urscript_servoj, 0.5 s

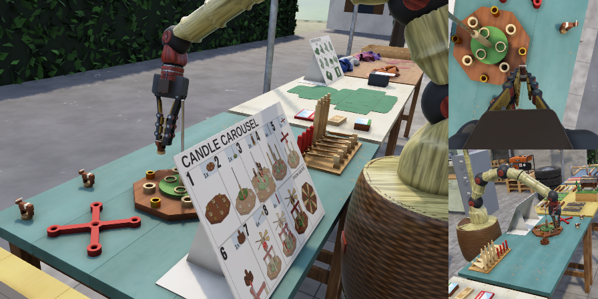R joints 20 30 37 57 21 62 -113, 713 -151 108, 6 32 -95, 99 -14 1, 13. Torso joints 226. Base. Camera 391 837 500, 13 -92 -38, -99 -16 5
servoj([0.3449, 0.5169, 0.6371, 0.9890, 0.3678, 1.0790, -1.9639])
rq_move(230)
set_torso([0.226])
set_base([0.000, 0.000, 0.0000])

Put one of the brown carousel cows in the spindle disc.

servoj([0.2473, 0.2636, 0.7743, 1.2542, 0.4403, 0.8644, -1.7805])
rq_move(255)
set_base([0.000, 0.000, -0.0002])
